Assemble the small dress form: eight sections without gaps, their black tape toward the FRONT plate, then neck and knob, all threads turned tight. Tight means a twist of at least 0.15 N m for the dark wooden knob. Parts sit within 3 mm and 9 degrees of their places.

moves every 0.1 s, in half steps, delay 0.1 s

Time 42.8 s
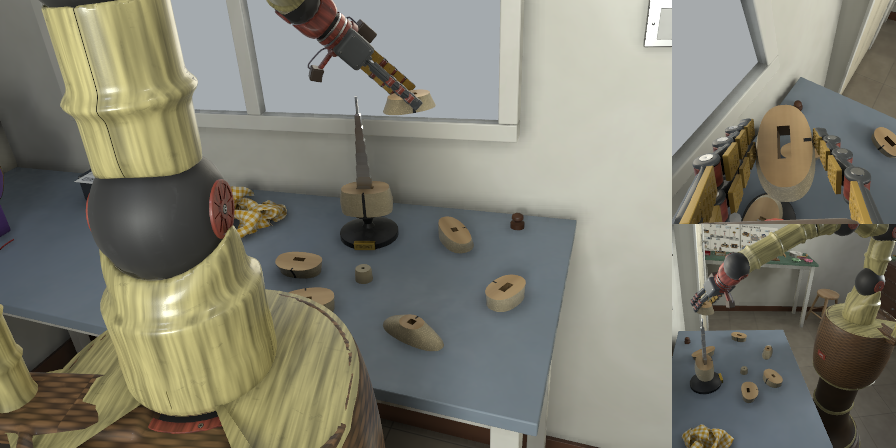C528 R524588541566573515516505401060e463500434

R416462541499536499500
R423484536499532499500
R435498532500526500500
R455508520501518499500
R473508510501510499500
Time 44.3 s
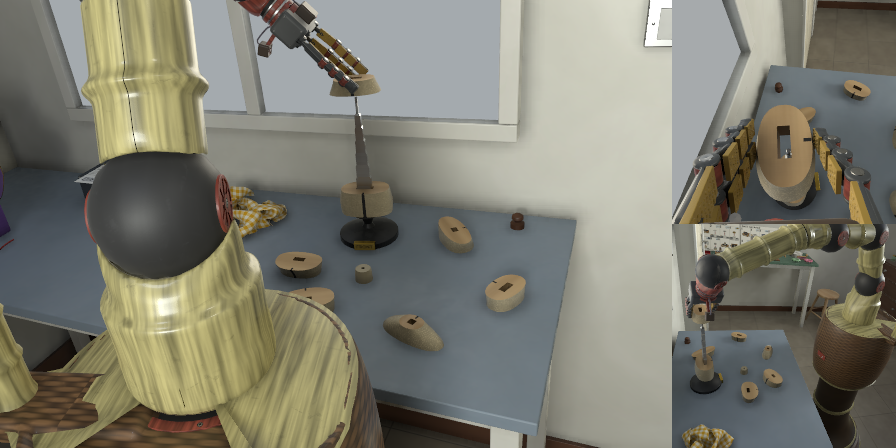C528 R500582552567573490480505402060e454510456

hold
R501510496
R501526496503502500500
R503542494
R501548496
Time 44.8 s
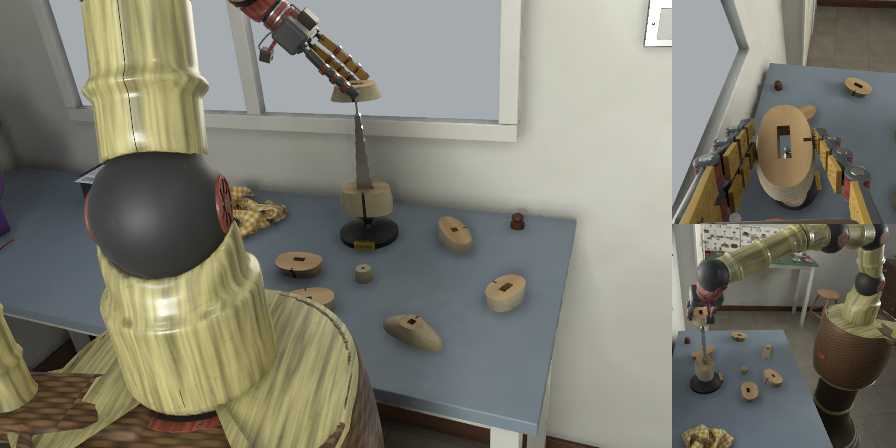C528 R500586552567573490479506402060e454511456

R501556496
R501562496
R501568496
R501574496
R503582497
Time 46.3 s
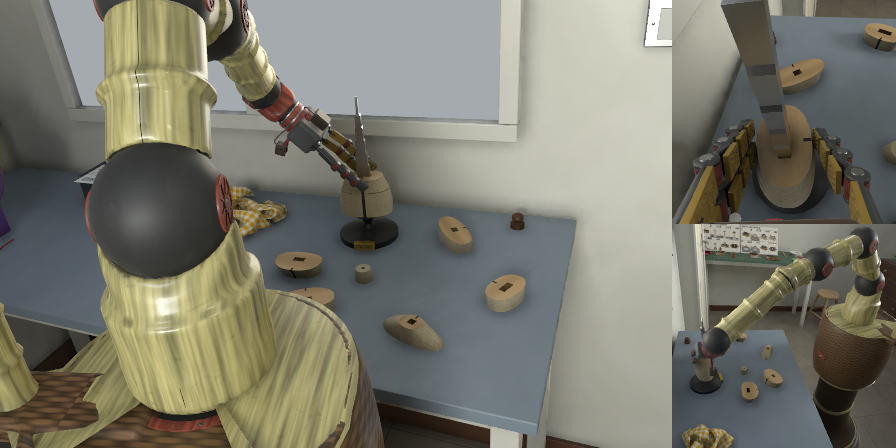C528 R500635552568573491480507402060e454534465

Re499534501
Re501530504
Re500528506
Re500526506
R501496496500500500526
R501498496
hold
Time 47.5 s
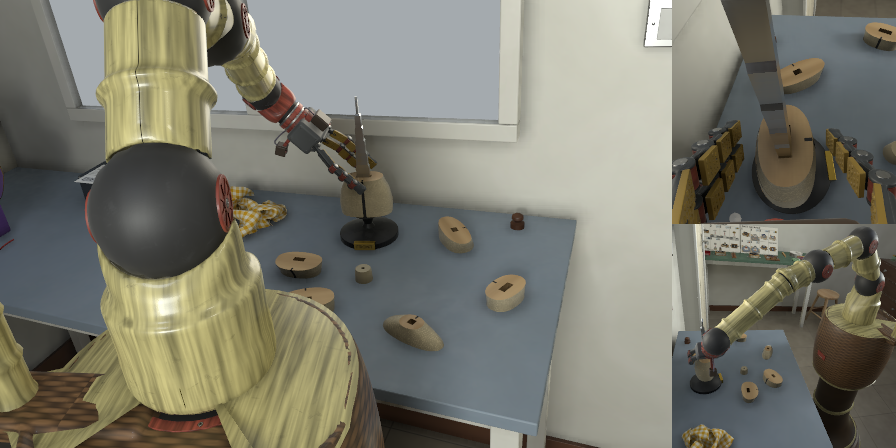C528 R500635552568573491480506402086e454535465

hold
R493486496500500500528
R482476496
R460460489
R445452477499498499500
R434448456
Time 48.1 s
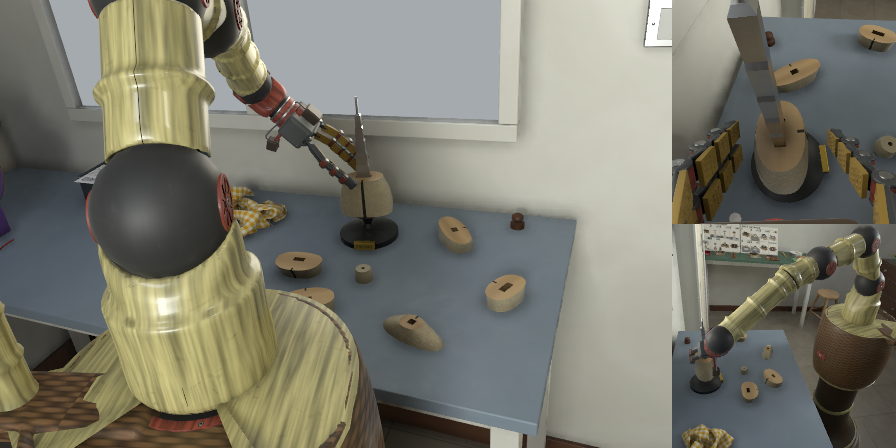C528 R494630551568573491480506402093e452532464

R438456434497500497500
R462474413496504499500e480466461
R489492403496512499500e495478462
R524510401497520500500e512492473
R548520407497524500500
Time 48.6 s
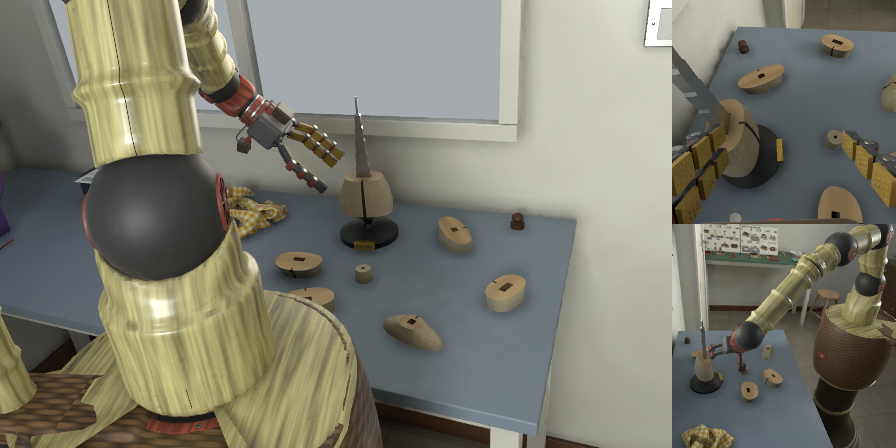C528 R484624531569572488477506403114e446520452

R570528420494524500500
R581528434494524500500
R588528444497524500500
R591528449499524499500
R591530449499524499500
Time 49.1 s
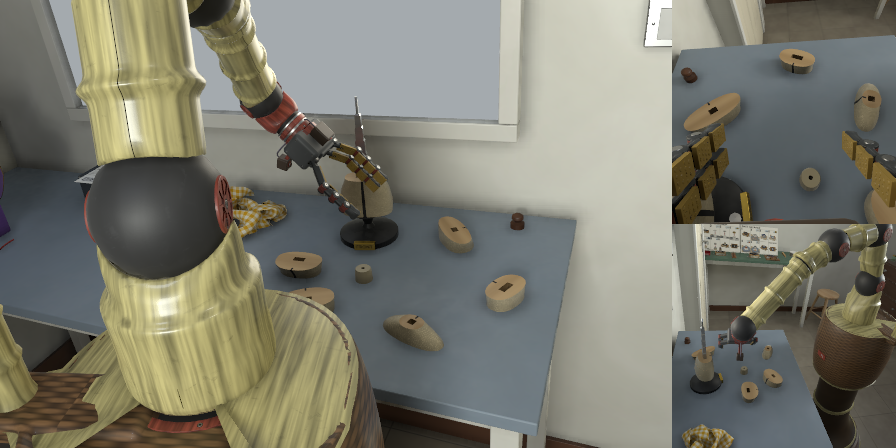C528 R504632514564571472457503410114e455519449

R590530451497522500500
R590532451497520500500
R590532451499522499500
R590534451499522499500
R590532453499522499500
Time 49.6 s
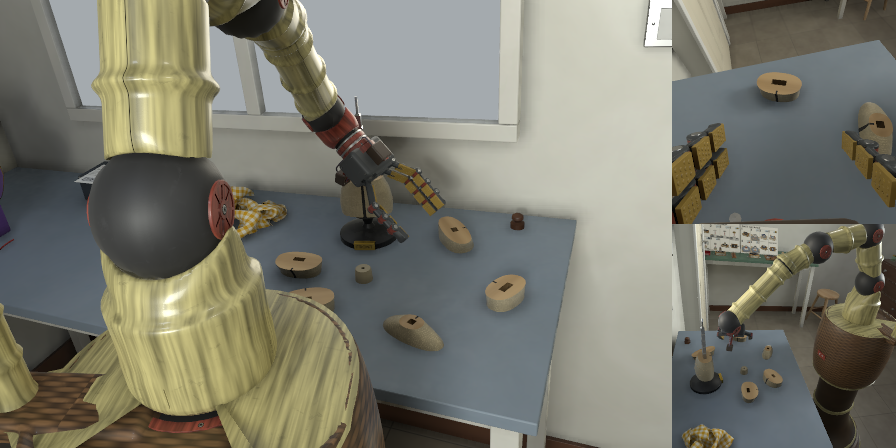C528 R528641502557570457439501421114e469525452

R586532458499522499500
R579532459499522499500
R565530468500516500500
R549526472500510500500
R529518478
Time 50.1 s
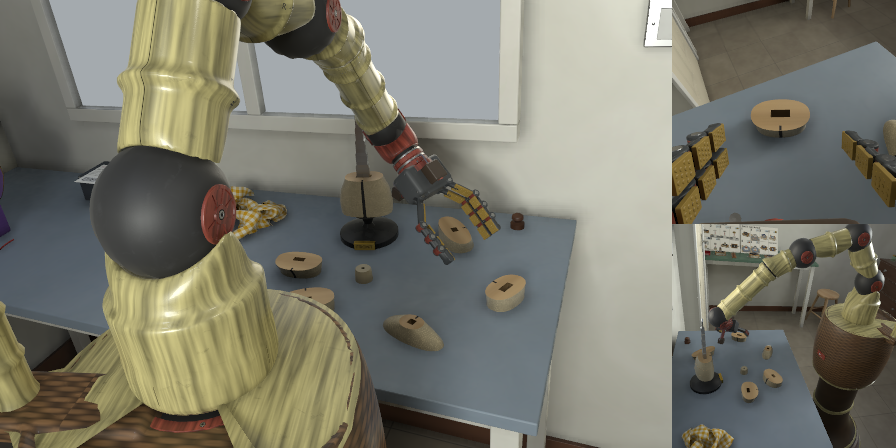C528 R548650493548570446426499433114e484534455

R515512484500502497500
R506504491
R500498497
Re496522490
hold
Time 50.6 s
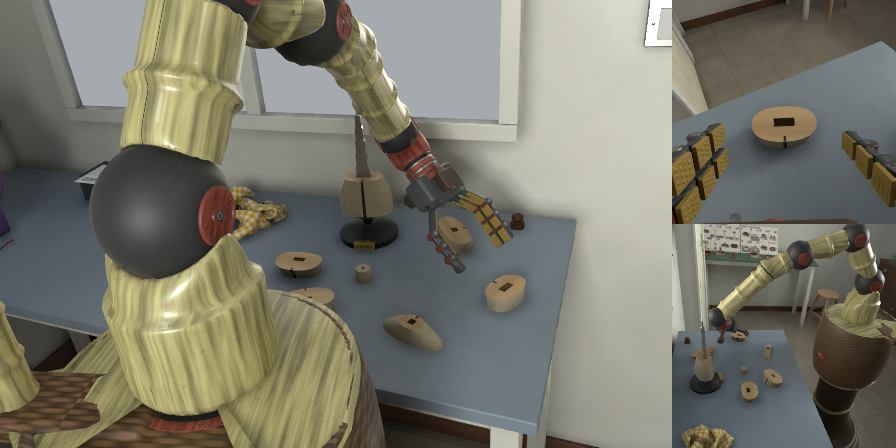C528 R552653491548569445425500434114e488536455

hold
R507506490500502500500
R515518481500504500500
R522532471500504500500
R524536470501504501500
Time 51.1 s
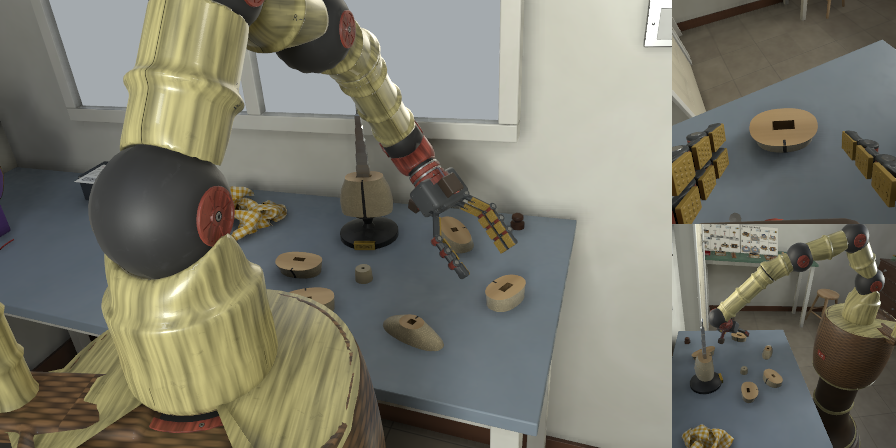C528 R554655488546569445423500436114e489539454

R522534469
R521530470500500500460
R515524476501498499460
R510516481501498499460
R504506490
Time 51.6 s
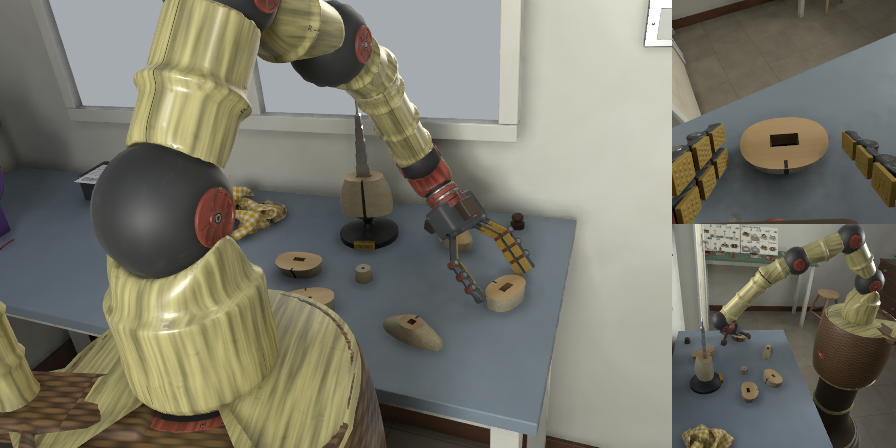C528 R560664482546569444423500437114e493544453

hold
R499496499500500500460
R499496499500500500461
hold
hold
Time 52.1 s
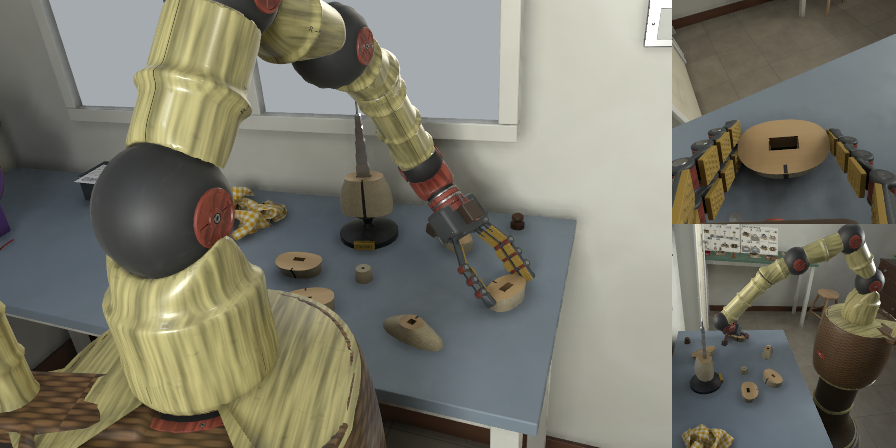C528 R560665481546569445423500436087e494544452

hold
hold
hold
hold
R497496497
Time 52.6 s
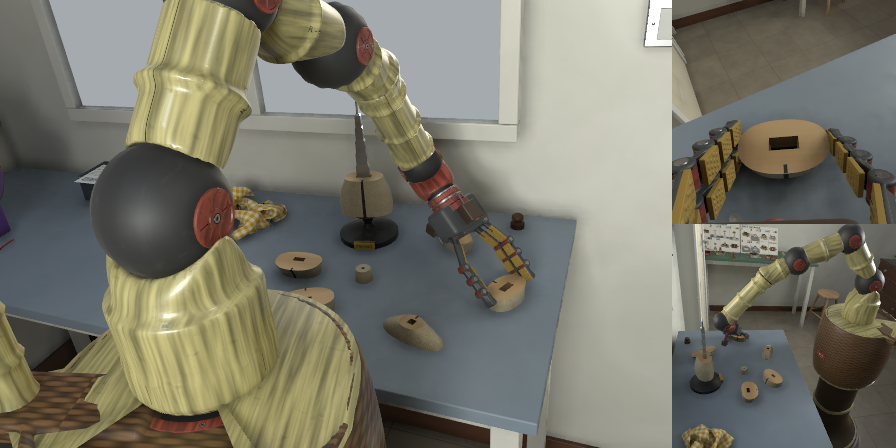C528 R560665481546569445423500436086e494544452

R494496497
Re494522497
Re494524497
hold
hold
R499484499
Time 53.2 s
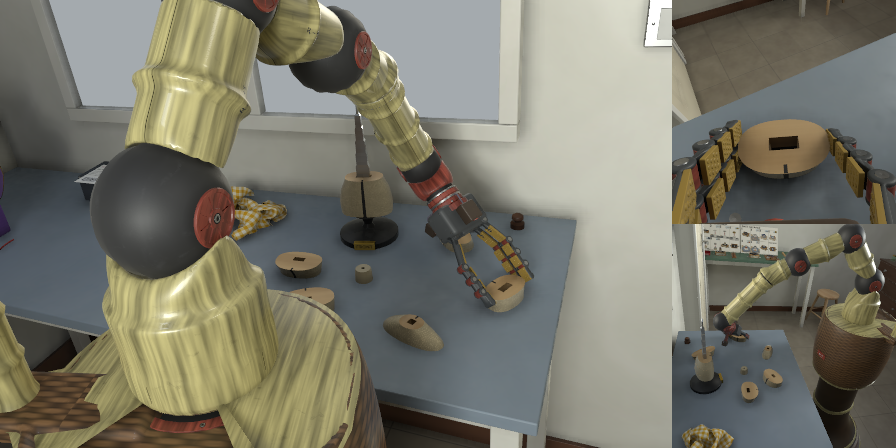C528 R560665481546569445423500436085e493545451

R496468501500498500500
R492442509500492500500
R483424514500484500500
R476418527500474500500e463448484
R469424534499466499500
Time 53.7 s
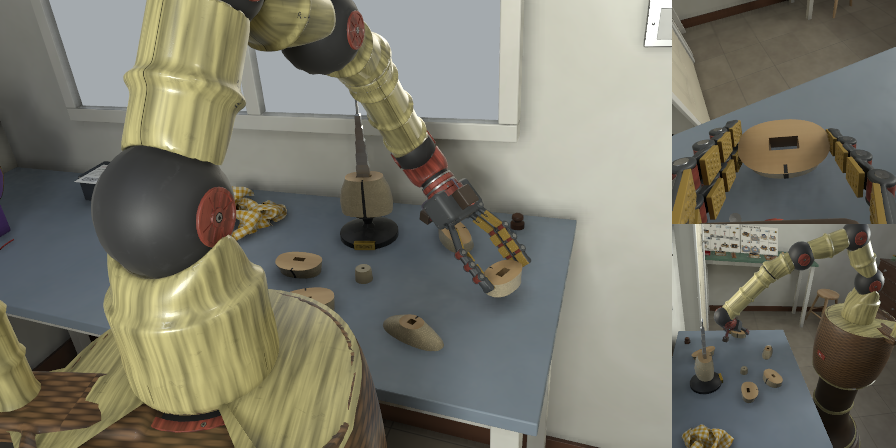C528 R558655483549570448427500432085e490536449

R467434537497462500500
R468440539499460501500
R469442540500462500500
R469442537500462500500
R468440539500462500500
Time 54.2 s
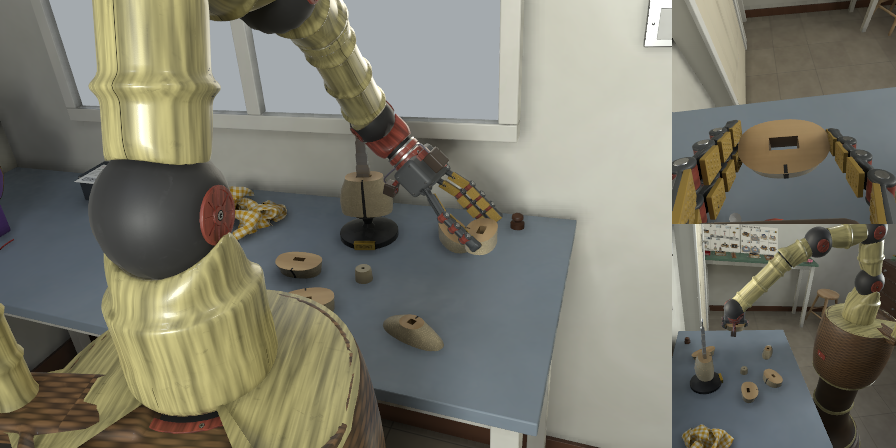C528 R550639492564569467454500411085e479521442

R468440536500462500500
R467438537500462500500
R468440536499462501500e473462465
R468442539499462501500e474468464
R469442540500462500500
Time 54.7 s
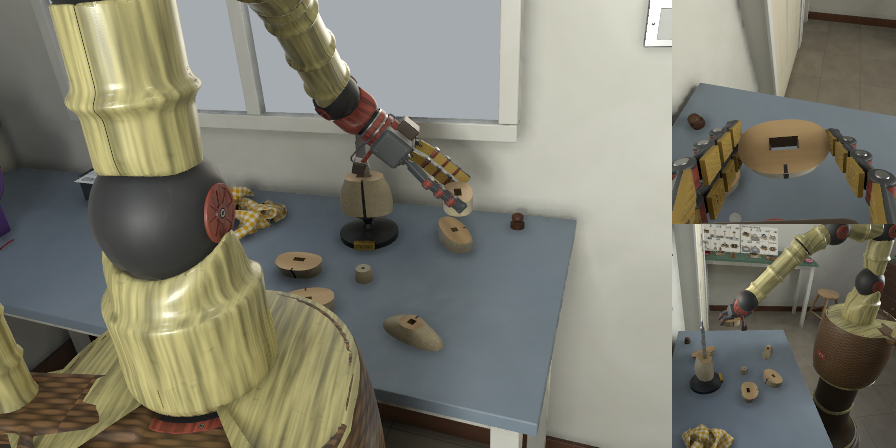C528 R541624503572569491488500401085e470508432

R468444539500460500500
R467446540500460500500
R468446539500462500500
R468444539501462501500
R468444539501462501500
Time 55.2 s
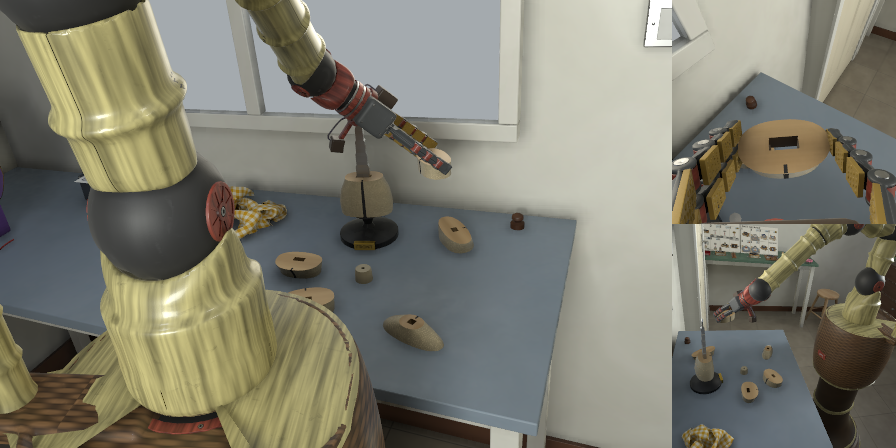C528 R532610513571569516523499403085e465499421

R467444537500462500500
R468442536500460500500e492472468
R469440537500460500500
R468438536500462503500
R467440537500462503500
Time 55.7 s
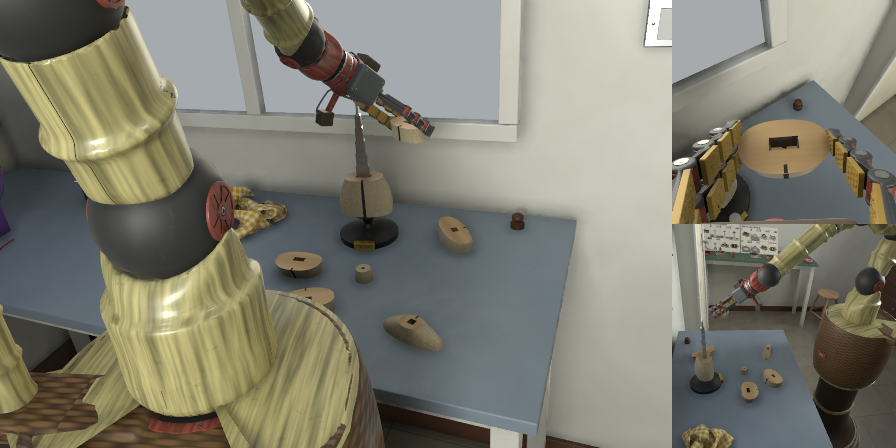C528 R523596523561568540556499417085e462490411

R468444539500460500500
R467452540500460500500
R464458543501460501500
R461466549501462501500
R460478553499462501500
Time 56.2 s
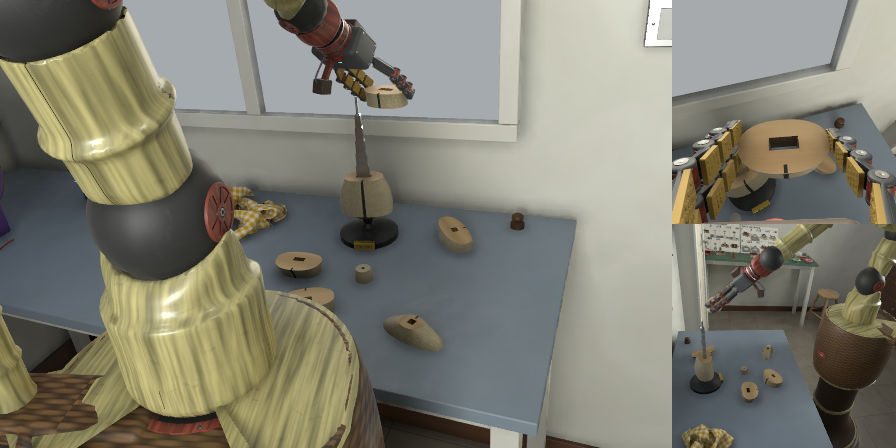C528 R514583534543568559581499442085e462479408

R457488559499460501500
R461498557501464501500
R465506550501470501500
R474510533501478501500
R483510520500484500500
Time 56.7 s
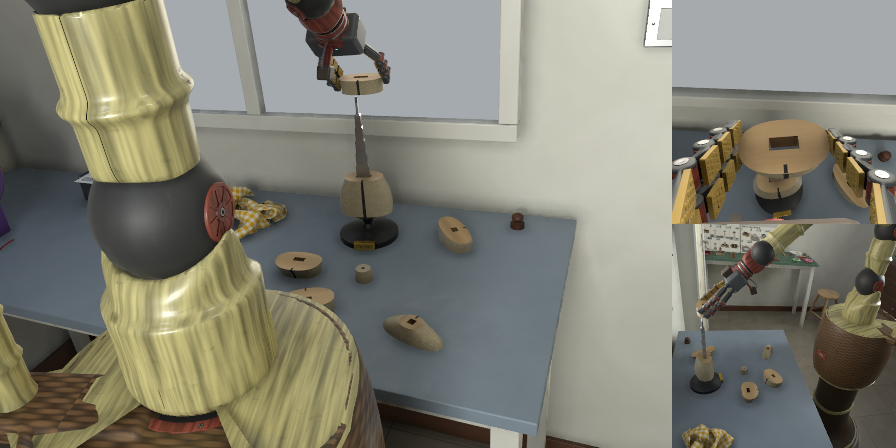C528 R503581548523569569595499470085e466471419

R493506507
R497500500
hold
hold
hold
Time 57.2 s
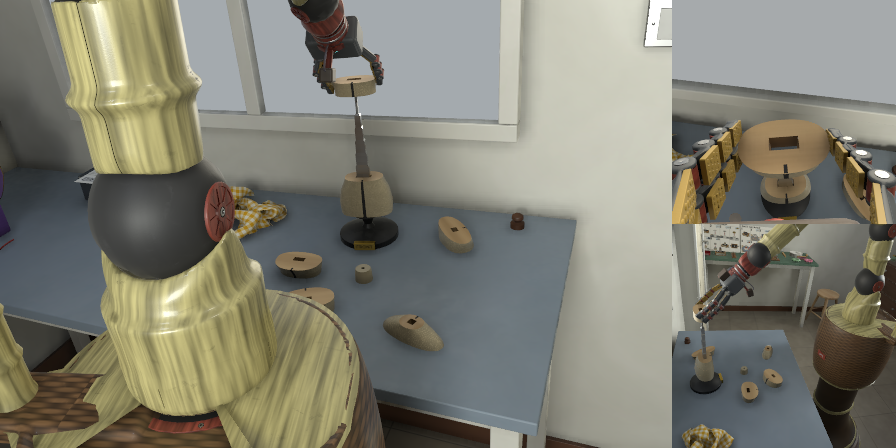C528 R501582551518569570597498477085e467470423

hold
R503498497
hold
R503496497
hold
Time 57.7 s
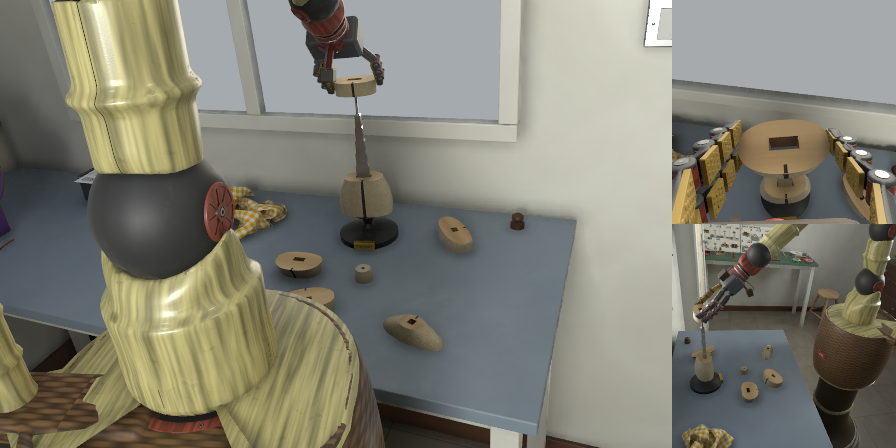C528 R501582551518569570597498477085e467470423

hold
R500498497
R500504497
R497520497
R497536497
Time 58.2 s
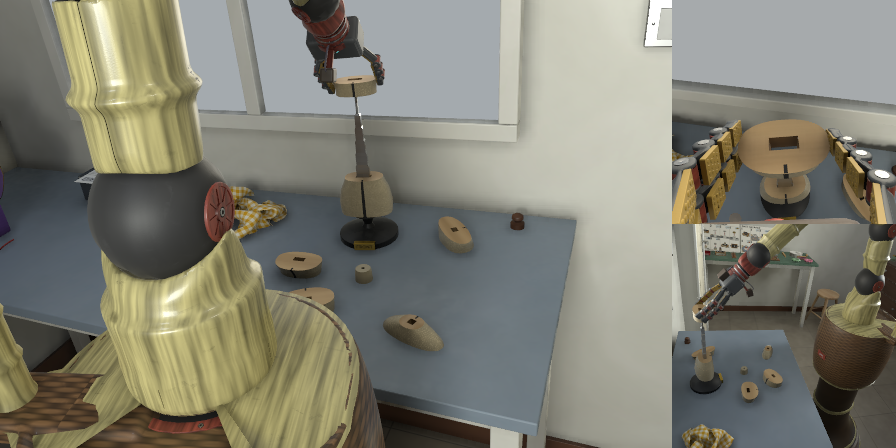C528 R501583551518569570597498477085e467470423

R499546496
R499554496
R500562494
R501568496
R501574496
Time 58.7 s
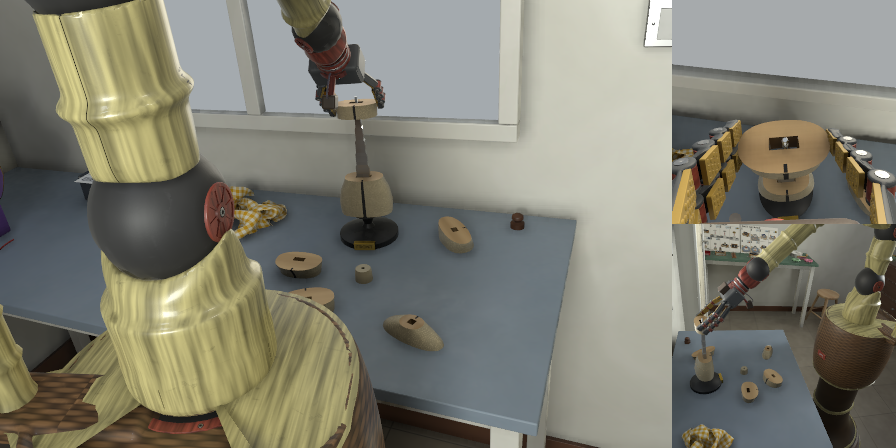C528 R501596551518569570597498477086e467483424

R501582499
R500592500
R500586497
R500572497
R500556497
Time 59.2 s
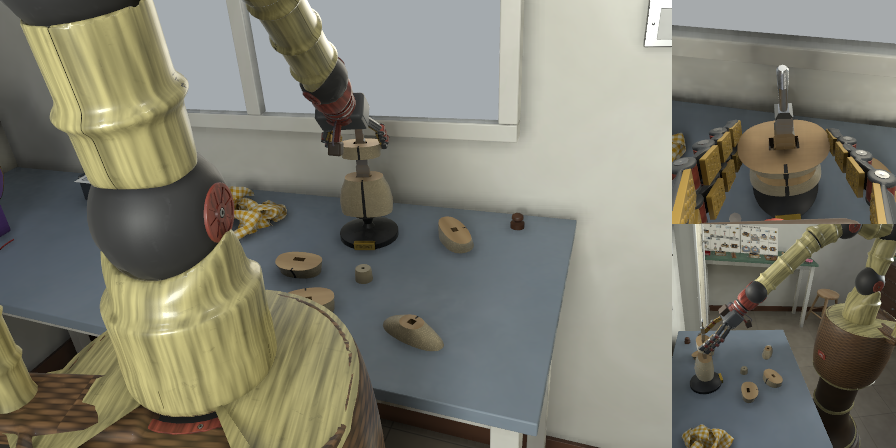C528 R501618551518569570597498477085e467505424

R500538497501500501500
R500520497
hold
hold
hold
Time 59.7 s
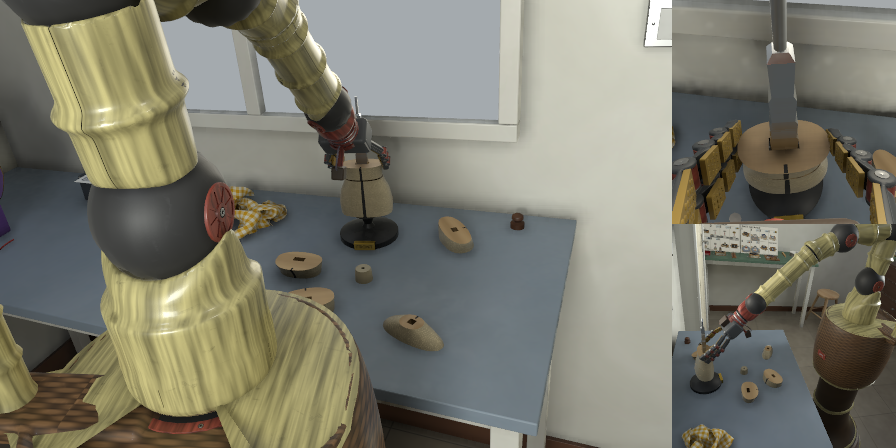C528 R501628551517569570597499477085e467516423

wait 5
R500498497500500500526
R500500497
hold
hold
hold
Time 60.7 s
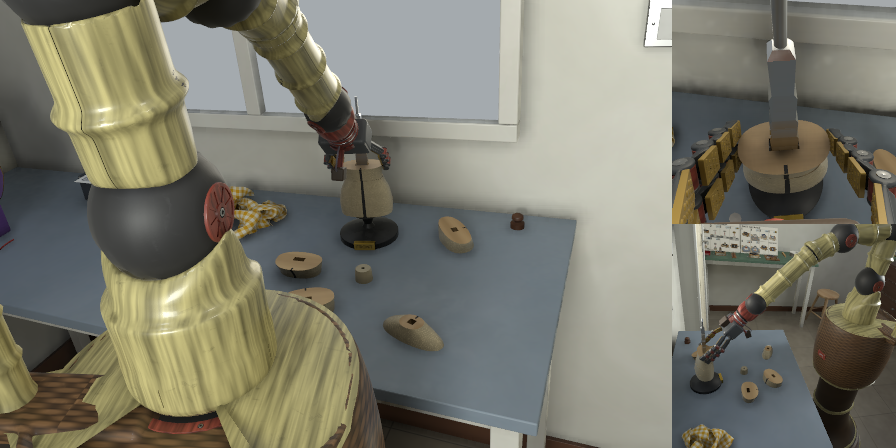C528 R501628551517569570597499477090e467516423

hold
hold
hold
hold
R497488486500500500515
